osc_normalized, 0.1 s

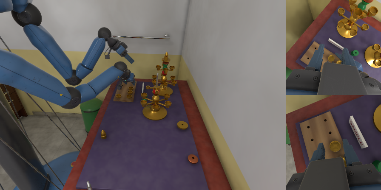R 560 263 88, 31 59 -74, 89 -46 1, 48. L 569 288 242, 66 11 -74, 16 -99 0, 46. Base. Camera 430 -691 596, 19 82 -54, 98 -21 2

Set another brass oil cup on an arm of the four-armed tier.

[0.000, 0.000, 0.000, 0.000, 0.000, 0.000, -0.01, 0.000, 0.000, 0.000, 0.000, 0.000, 0.000, 0.01, 0.000, 0.000, 0.000]
